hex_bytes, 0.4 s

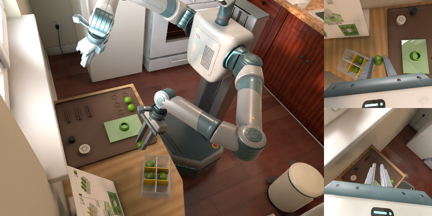R -254 678 814, -37 90 22, 50 -1 86, 17. L 7 907 567, -31 92 -24, -51 5 86, 36. Base. Camera 1041, 8 75 65, 99 -11 0

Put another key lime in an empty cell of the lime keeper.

7FC7FD7FD800800800DE88FA3AC96A86478660ABCC800800800
